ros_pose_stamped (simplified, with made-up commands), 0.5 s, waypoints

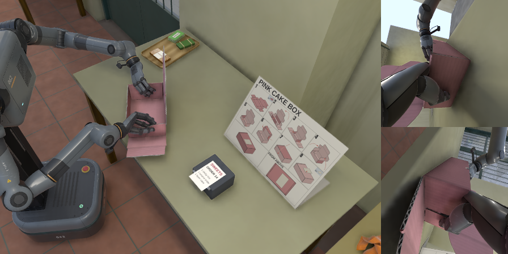R 581 -90 60, 91 0 -40, 1 100 2, 0, tips 16 37 123, 24 50 125, 6 51 124, -13 48 121. L 577 152 37, 61 -21 -76, 13 98 -17, 15, tips 15 -37 124, 26 -70 124, 6 -68 123, -14 -66 121. Base. Camera 656 -959 1107, 7 63 -77, 99 -10 0
right_pose: {position: {x: 0.5815, y: -0.0902, z: 0.0596}, orientation: {x: 0.009, y: 0.838, z: 0.003, w: 0.546}}
right_gripper: {position: 0.0000}
right_thumb: {thumb_x: 0.0156, thumb_y: 0.0368, thumb_z: 0.1228}
right_index: {index_x: 0.0238, index_y: 0.0504, index_z: 0.1249}
right_middle: {middle_x: 0.0056, middle_y: 0.0512, middle_z: 0.1239}
right_ring: {ring_x: -0.0127, ring_y: 0.0480, ring_z: 0.1205}
left_pose: {position: {x: 0.5770, y: 0.1521, z: 0.0374}, orientation: {x: 0.032, y: 0.938, z: -0.102, w: 0.331}}
left_gripper: {position: 0.0152}
left_thumb: {thumb_x: 0.0154, thumb_y: -0.0374, thumb_z: 0.1237}
left_index: {index_x: 0.0256, index_y: -0.0698, index_z: 0.1244}
left_middle: {middle_x: 0.0056, middle_y: -0.0685, middle_z: 0.1233}
left_ring: {ring_x: -0.0143, ring_y: -0.0663, ring_z: 0.1210}
base: {forward: 0.0000, left: 0.0000, turn_left: 0.000}

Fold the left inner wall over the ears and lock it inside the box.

right_pose: {position: {x: 0.5852, y: -0.0901, z: 0.0484}, orientation: {x: 0.009, y: 0.839, z: 0.001, w: 0.543}}
right_thumb: {thumb_x: 0.0193, thumb_y: 0.0582, thumb_z: 0.1141}
right_index: {index_x: 0.0227, index_y: 0.0358, index_z: 0.1187}
right_middle: {middle_x: 0.0056, middle_y: 0.0458, middle_z: 0.1216}
right_ring: {ring_x: -0.0126, ring_y: 0.0457, ring_z: 0.1195}
left_pose: {position: {x: 0.5809, y: 0.1550, z: 0.0183}, orientation: {x: 0.048, y: 0.932, z: -0.115, w: 0.340}}
left_gripper: {position: 0.0294}
left_thumb: {thumb_x: 0.0159, thumb_y: -0.0266, thumb_z: 0.1239}
left_index: {index_x: 0.0259, index_y: -0.0765, index_z: 0.1245}
left_middle: {middle_x: 0.0056, middle_y: -0.0756, middle_z: 0.1244}
left_ring: {ring_x: -0.0145, ring_y: -0.0711, ring_z: 0.1208}
